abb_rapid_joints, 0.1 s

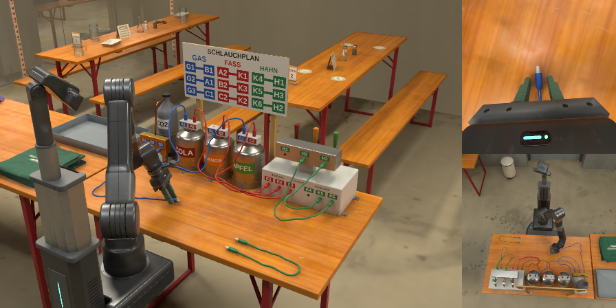R joints -36 43 106 -37 44 134, 477 122 17, 16 -40 -90, -93 -36 0, 34. Torso joints 374. Base. Camera -946 -1060 1099, 76 48 -43, 53 -85 -1
MoveAbsJ [-35.7,42.8,106.1,-36.7,43.8,134.1], vmax, fine, tool0;
g_MoveTo 34.1;
Set_torso [373.7];
Set_base [0.0,0.0,0.0];

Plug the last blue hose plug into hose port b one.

g_MoveTo 0.1;
Set_base [0.1,0.0,0.0];
